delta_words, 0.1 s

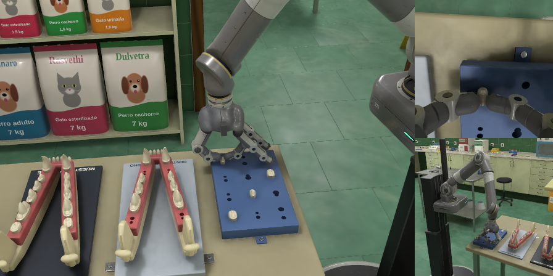R 26 773 969, 4 100 0, 100 -4 9, 6, tips 0 -17 158, 30 119 162, 0 13 160, -30 117 163. Base. Camera 1754, -1 59 81, 100 2 0

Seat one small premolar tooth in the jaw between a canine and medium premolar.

R up 12 near 1 close 6t500502499i500499501m500497498r500501499 B500500500
